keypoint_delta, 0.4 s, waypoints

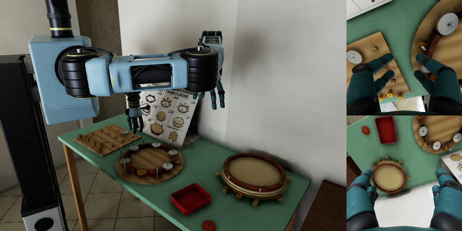R 134 287 850, 0 100 0, -46 0 89, 112, tips 19 -66 131, 19 66 131, -19 66 131, -19 -66 131. L -205 549 1136, 0 100 -1, 49 -1 -87, 40, tips 18 28 131, 19 -28 131, -19 -28 131, -19 28 131. Base. Camera 651, 0 38 92, 100 0 0

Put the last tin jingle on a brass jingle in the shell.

R500500500500500500500500500 L427504600490500501509499500i500500500m500501500r500500500 B500500500
